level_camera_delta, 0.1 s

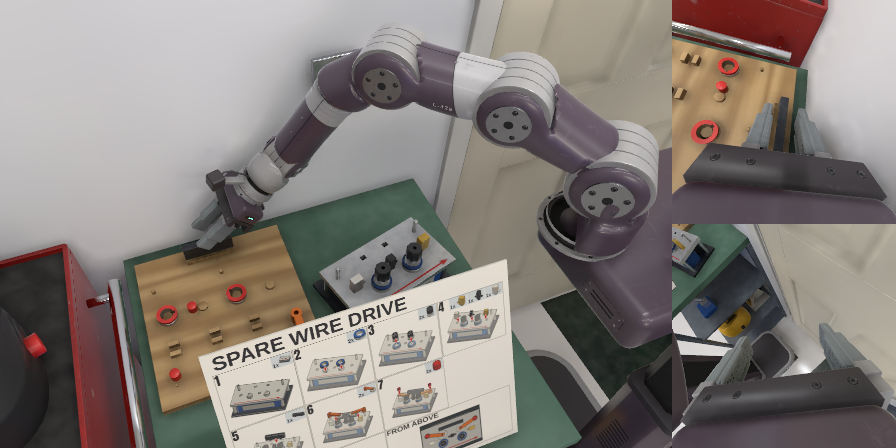R 678 696 861, -66 74 9, 23 9 97, 94. L -237 803 637, -71 67 -22, -36 -7 93, 33. Base. Camera 884, 0 77 63, 100 0 0

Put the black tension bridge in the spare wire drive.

R500500500 L500503501 B500500500
